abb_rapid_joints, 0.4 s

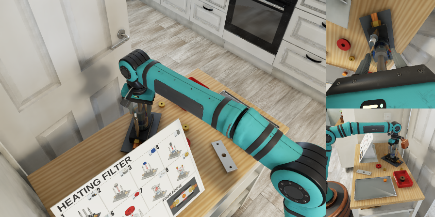R joints -22 17 75 0 88 60, 776 292 134, 0 0 -100, 62 79 0, 57. Camera 154 507 893, 59 -30 -75, -45 -89 0
MoveAbsJ [-22.2,17.2,74.7,-0.1,87.9,60.3], vmax, fine, tool0;
g_MoveTo 57.1;

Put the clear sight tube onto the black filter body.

MoveAbsJ [-22.2,17.4,74.4,-0.1,88.2,60.3], vmax, fine, tool0;
g_MoveTo 72.1;
